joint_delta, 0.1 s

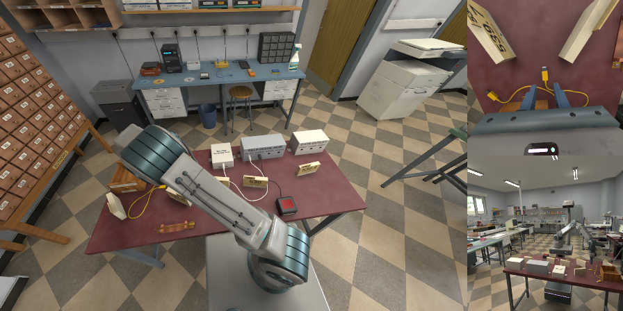R joints -60 48 -20 80 18 55 125, 467 445 101, 0 -1 -100, -100 -1 0, 33. Torso joints 522. Base. Head -9 49. Camera 1 138 731, 65 -10 -75, -15 -99 0

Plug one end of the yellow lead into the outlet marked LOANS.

R506539509498510465495500 B500500500
